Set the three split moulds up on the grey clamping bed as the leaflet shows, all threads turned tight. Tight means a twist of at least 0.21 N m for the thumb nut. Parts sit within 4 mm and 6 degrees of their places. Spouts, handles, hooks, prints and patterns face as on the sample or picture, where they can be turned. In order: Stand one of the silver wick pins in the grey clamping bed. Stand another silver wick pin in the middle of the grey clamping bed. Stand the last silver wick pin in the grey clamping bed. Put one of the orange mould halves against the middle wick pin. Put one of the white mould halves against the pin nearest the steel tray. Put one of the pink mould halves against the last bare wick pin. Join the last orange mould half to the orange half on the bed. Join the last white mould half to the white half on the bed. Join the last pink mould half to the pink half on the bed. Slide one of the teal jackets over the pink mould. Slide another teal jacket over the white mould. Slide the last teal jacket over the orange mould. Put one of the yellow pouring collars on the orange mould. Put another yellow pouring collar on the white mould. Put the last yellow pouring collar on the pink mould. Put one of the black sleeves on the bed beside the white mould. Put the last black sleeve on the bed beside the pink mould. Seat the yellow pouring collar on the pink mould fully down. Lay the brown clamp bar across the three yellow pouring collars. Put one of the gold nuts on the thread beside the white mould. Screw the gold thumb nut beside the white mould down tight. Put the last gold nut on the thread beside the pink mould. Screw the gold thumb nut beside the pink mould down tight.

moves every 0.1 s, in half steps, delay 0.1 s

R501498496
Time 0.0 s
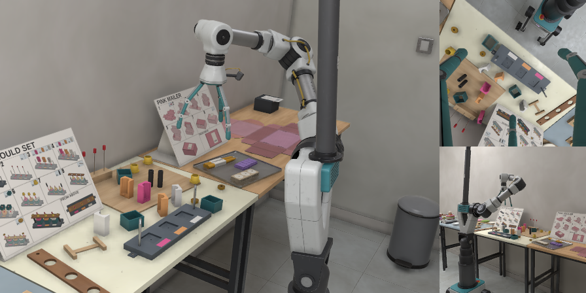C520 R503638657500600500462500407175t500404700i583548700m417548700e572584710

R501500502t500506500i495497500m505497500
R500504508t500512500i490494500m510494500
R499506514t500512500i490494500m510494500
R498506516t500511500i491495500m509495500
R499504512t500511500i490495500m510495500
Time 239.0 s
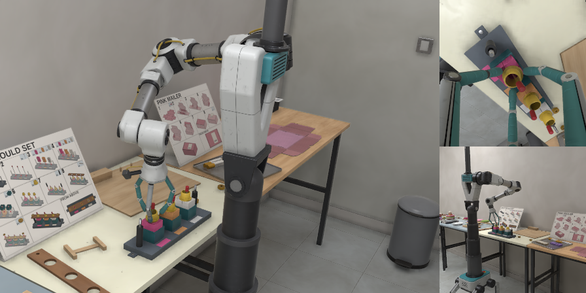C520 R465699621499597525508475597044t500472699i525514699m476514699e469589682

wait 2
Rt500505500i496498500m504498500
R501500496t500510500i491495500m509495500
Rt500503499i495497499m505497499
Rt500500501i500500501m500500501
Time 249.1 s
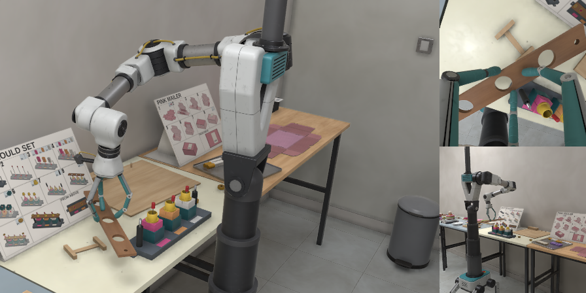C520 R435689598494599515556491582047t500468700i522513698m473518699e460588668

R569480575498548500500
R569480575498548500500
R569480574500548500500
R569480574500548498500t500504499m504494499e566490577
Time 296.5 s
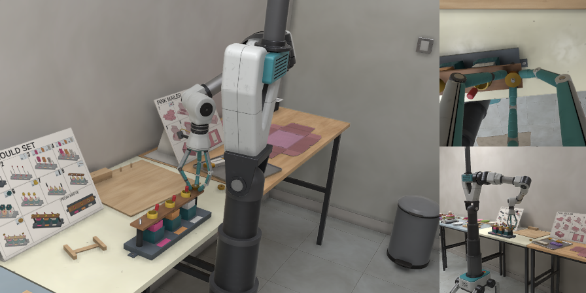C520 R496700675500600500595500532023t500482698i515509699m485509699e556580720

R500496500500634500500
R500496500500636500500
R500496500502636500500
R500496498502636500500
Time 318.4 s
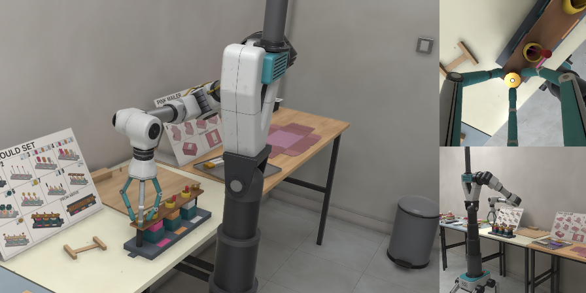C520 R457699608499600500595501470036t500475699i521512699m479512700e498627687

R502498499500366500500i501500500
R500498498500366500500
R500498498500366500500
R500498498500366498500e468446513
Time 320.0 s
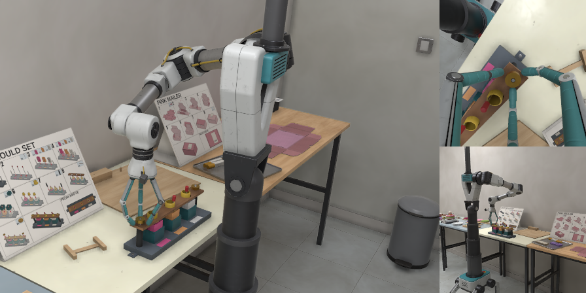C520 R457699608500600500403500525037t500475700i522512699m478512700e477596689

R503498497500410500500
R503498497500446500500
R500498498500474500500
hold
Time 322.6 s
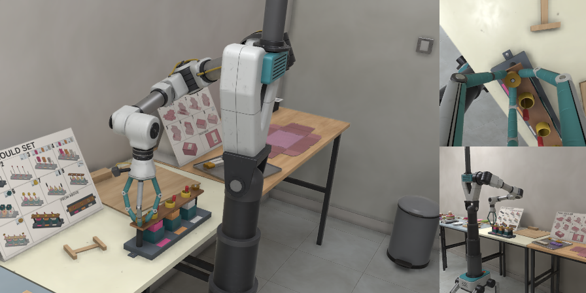C520 R457699608500600499507501600024t500482699i517509699m484509699e485608690

R502498499500634500500t500513496i483494494m516490494
R503498497500634500500
R503498497502634500500
R503496497502634500500t500512496i484495495
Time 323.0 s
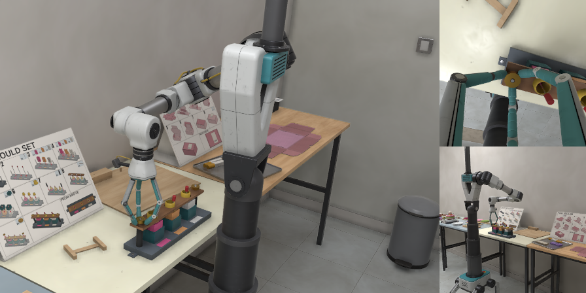C520 R457699608500600499576501565023t500482699i516508698m484508699e491616690

R503498497500634500500
R503498497500632500500e533540491
R503496497500632500500
R503496497502632500500
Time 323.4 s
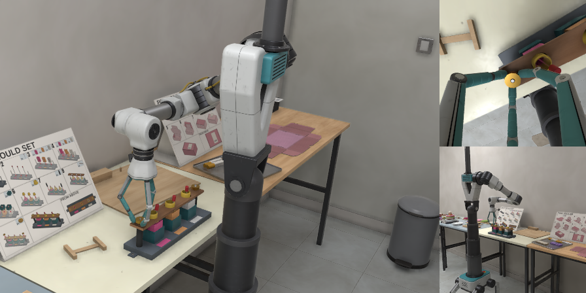C520 R457699608500600500600500492023t500482698i516509698m484508699e496624688

R503496497502634500500
R501496496500634500500
R501496496500634500500
R501496496500632500500
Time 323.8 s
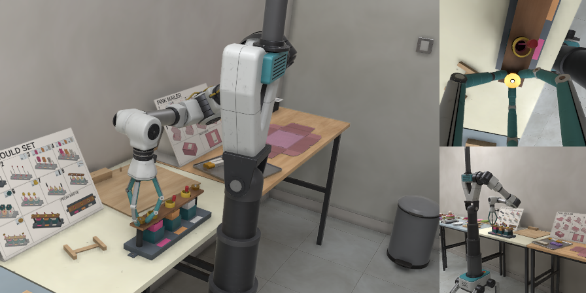C520 R457699608500600500564500423023t500482698i515509699m484508699e502632685

R501496496502632500500t500507498i490497497m512492495
R501496496502630500500
R501496496502614500500
R501496496500590500500
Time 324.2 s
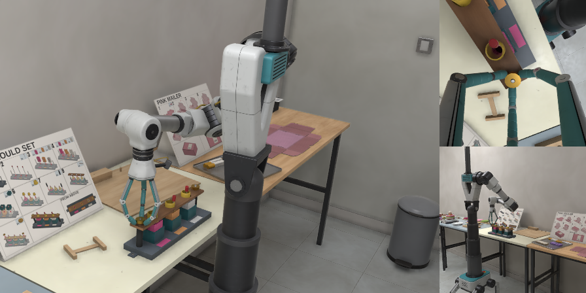C520 R457699608500600500491500400024t500482698i516509699m483509699e509640679

R500496498500554500500
hold
hold
hold
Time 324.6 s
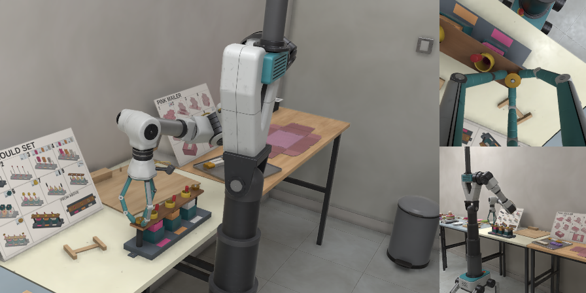C520 R457699608501600500452500412024t500482698i516509699m483509699e512645675

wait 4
R500494498
hold
hold
Rt500504499i495498498m506496498
R500494498502498500500t500499500i499500500m500499500
R501494496502480500500i501500500m499500500
R501494496500456500500t500498500i501501500m499501500
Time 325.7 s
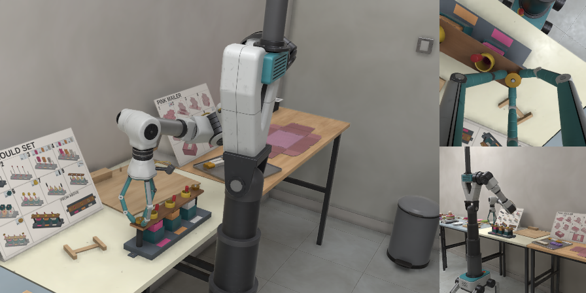C520 R457699608500600500453501412026t500481699i517510699m483509700e512645675

R500496498500428500500t500498500i502501500m498501500
R500498498500408500500t500498500m498502500
R500498498500390500500t500497500i503502500m497502500
R502498499500380500500m497502500
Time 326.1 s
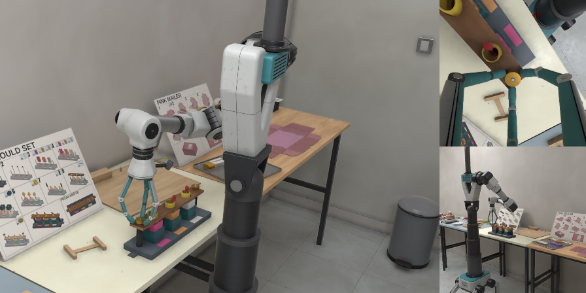C520 R457698608500600501494501400031t500478699i519511699m480510700e509641679

R502498499500372500500t500498500i502501500
R502498499500370500500t500498500
R502500499500368500500m500501500
R501498496500368500500t500499501e465446529
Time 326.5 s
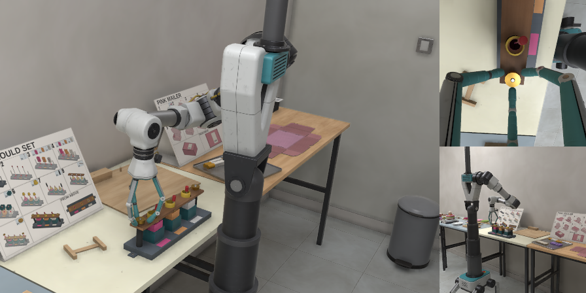C520 R457698608499600501564501423037t500475699i521512699m478512700e503633684

R501498496500368500500i501500501
R500498498500370500500i501500500
R500498498500370498500
R502498499500370498500
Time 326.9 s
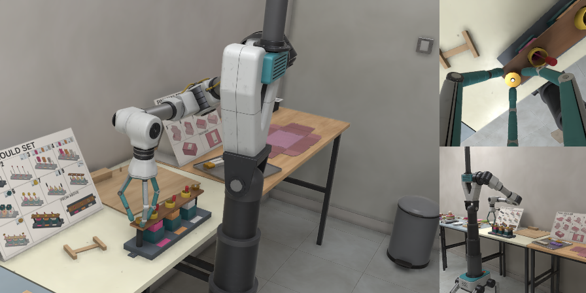C520 R457699608499600500600501490038t500475700i522512700m478513700e496624688

R501498496500368498500
R500498498500368500500
R500498498498368500500
R502498499500368500500
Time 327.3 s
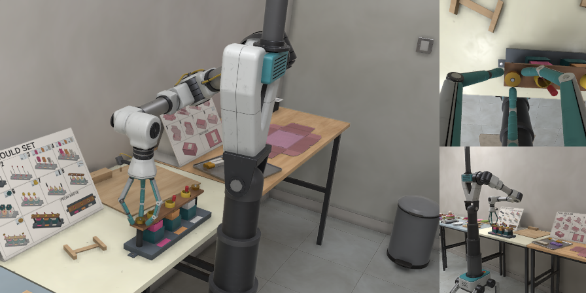C520 R457698608499600500577500563038t500475700i522512699m478513700e491617690

R502498499500370500500
R501498496500370500500
R501498496500370500500
R500498498500368500500
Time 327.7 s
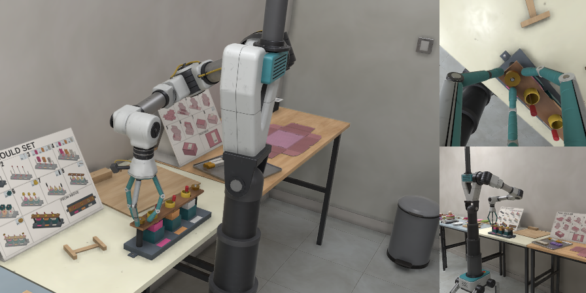C520 R457698608500600500511500599038t500475700i522512699m478513700e486609691

R500498498500368498500
R500498498500368498500
R501498496500368498500e472452498
R503498497500368500500
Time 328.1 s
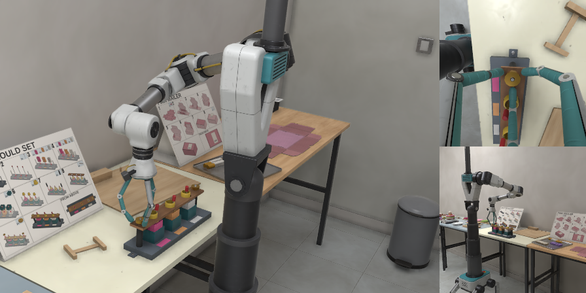C520 R457698608500600500437500578038t500475700i522512699m478513700e481602690

R501498496500368500500
R502498499500372500500
R500498498500390500500
R500498498500414500500
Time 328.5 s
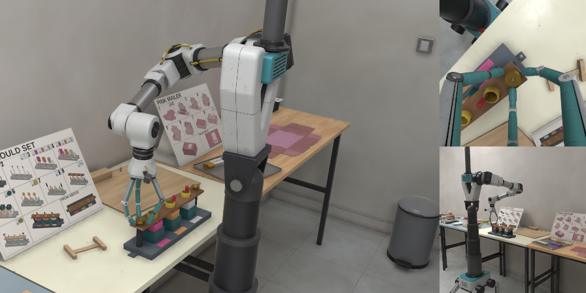C520 R457698608500600500401500512038t500475700i522512699m478513700e476594688

R501498496500446500500
hold
hold
hold
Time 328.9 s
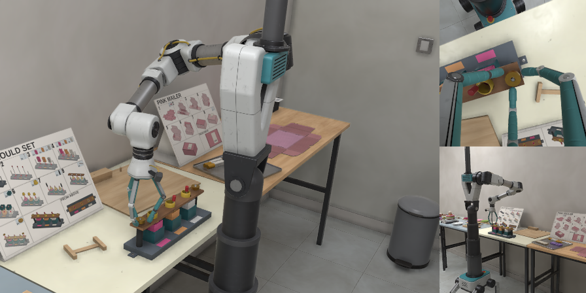C520 R457698608500600500402500480038t500475700i522512699m478513700e474591688

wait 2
R502500499
hold
R502502499
hold
R501500496
R501498496
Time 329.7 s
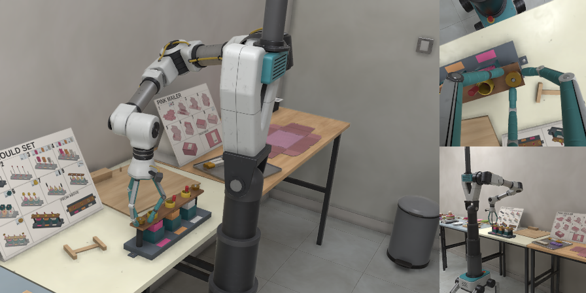C520 R457699608500600500402500481038t500475700i522512699m478513700e474591688

hold
Rt500504500i498499501m503498500
R500500498t500506500i496498501m505497500
R500502498t500506500i496498500
Rt500505500i495497500m504498500
Rt500505499i493496498m506497498
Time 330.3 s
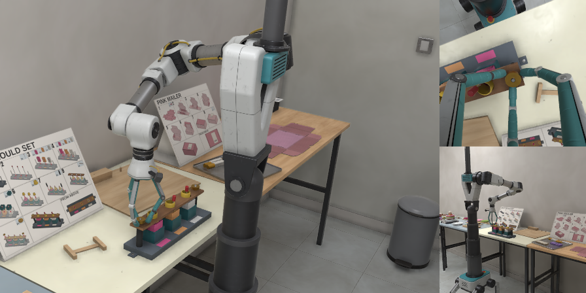C520 R457699608500600500402500481028t500480700i519511700m482510700e474591687

Rt500509497i488493496m511494496
R503500497500504500500m511493496
R500498498500522500500t500507497i490494496m509494496
R500498498500544500500t500506498i490495497m509494497
R500498498500572500500t500507497i489495496m510493496
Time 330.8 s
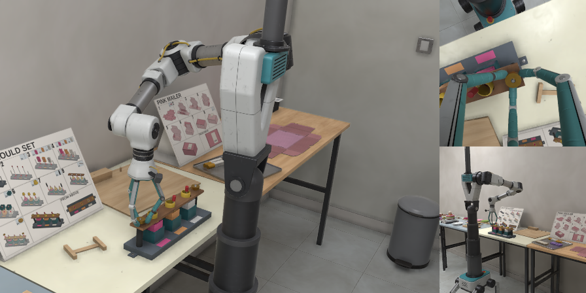C520 R457699608500600500401500484024t500483699i517509700m484510699e474592688

R502498499500592500500t500508498i487494496m511493496
R502498499500612500500t500509497
R502498499500624500500t500509498
R501498496500630500500m510492496
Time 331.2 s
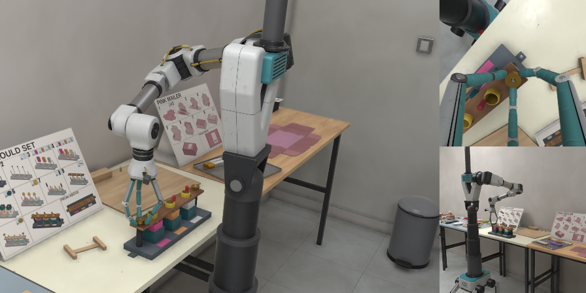C520 R457699608500600500405500532024t500482699i517509699m485510699e477596689

R502498499500632500500e527536508
R500498498500632500500
R502498499500634500500
R502498499500634500500i486495495
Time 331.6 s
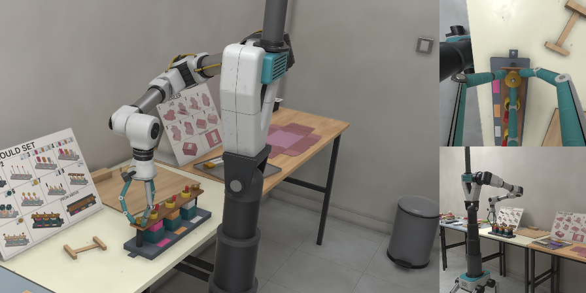C520 R457699608500600499455501589024t500482699i517509699m485509699e482603690

R502498499500634500500
R502498499502634500500t500510497i485495495m511492496
R503498497502634499500t500512496i484494495m513491495
R503498497500632500500t500513496i483492494m515491495
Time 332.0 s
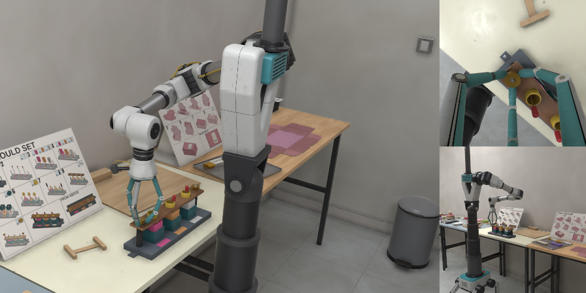C520 R457699608500600499533501594024t500482699i517509699m484509699e487611691

R503498497500632500500t500514495i482492493m516490494
R502496499500632500500
R502496499500634500500
R503496497502634500500
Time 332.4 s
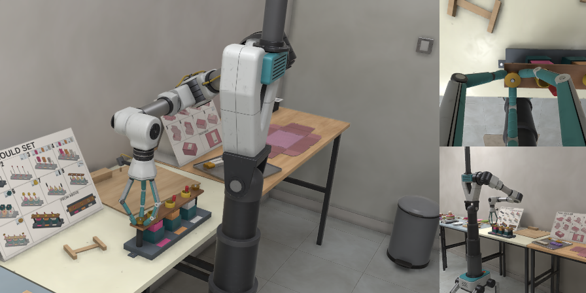C520 R457699608499600499590501544023t500482699i516509699m485509699e492619690

R503496497502634500500
R503496497502634500500
R503496497500634500500e534540485
R503496497500632500500t500513496i484491494
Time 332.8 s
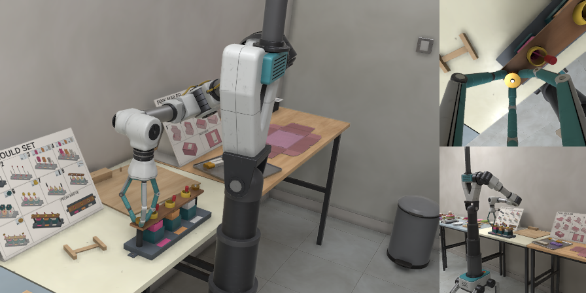C520 R457699608499600500594501466023t500482699i516509699m484508699e498627687

R501496496500632500500
R501496496500632500500
R501496496500634500500
R501496496502634500500
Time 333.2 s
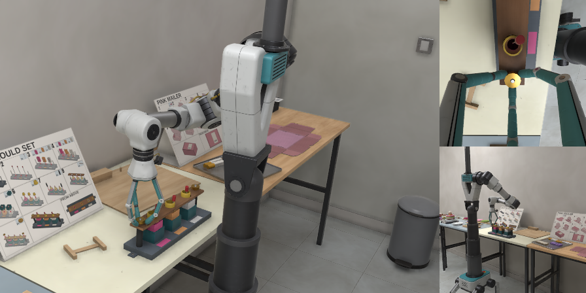C520 R457700608500600500542500409023t500482699i516509699m484509699e504635683

R501496496502630500500t500512496i485493495m515491494
R501496496502612500500t500510497i487494496m514492495
R503496497500588500500t500509498i488495497m512493496
R502496499500554500500i488495496
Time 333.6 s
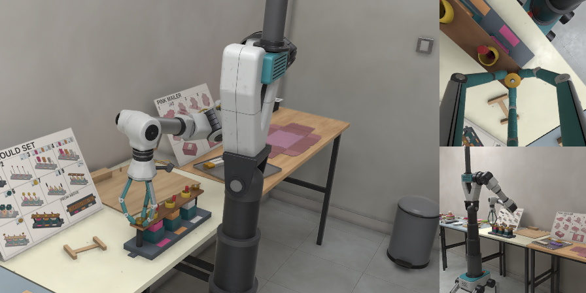C520 R457700608500600500468501405024t500482699i516509699m484509699e511643677

Rm511492496
Rt500510497i486493495m514491495
Rt500508498i488494496m512492496
Rt500507498i489494496m511492496
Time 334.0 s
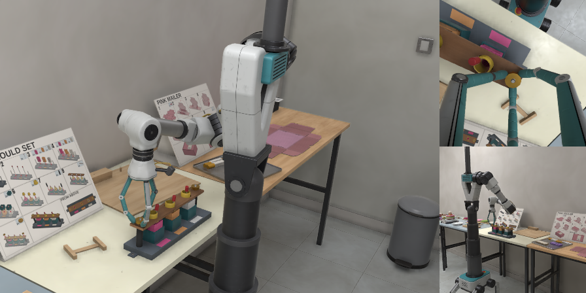C520 R458699608500600500446500416024t500483699i516510699m484509700e513646675

Ri489495496
hold
Rt500507498i490495497m511493496
R501496496
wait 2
R501494496t500503499i495498498m505497498
R501494496500498500500t500501500i500501500m500501500
R500494498500480500500t500499500i501501500m499501500
R500494498500456500500t500499500i501501500m499501500
R500496498500428500500t500498500i502501500m498501500
